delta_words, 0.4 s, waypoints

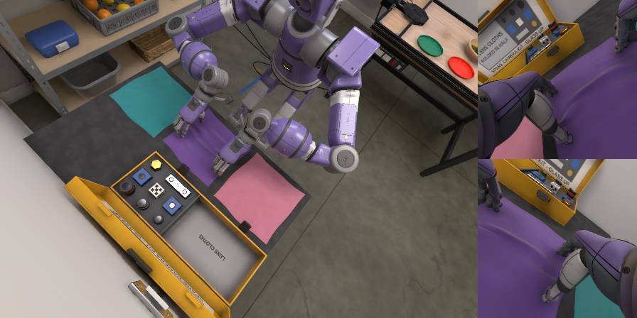R -5 847 510, -1 100 -1, -70 -2 -72, 86, tips 15 -4 125, 21 95 127, 4 98 125, -12 99 122. L 129 847 381, -1 100 -1, 70 2 72, 88, tips 15 5 124, 21 -98 126, 4 -98 125, -13 -99 121. Base. Camera 1663, 19 89 41, 98 -21 0

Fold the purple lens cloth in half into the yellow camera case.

R down 6 open 1t500499500i500504498m500501500r500500500 L down 6 tipaway 0 open 1t500500500i500499500m500500500r500500500 B500500500
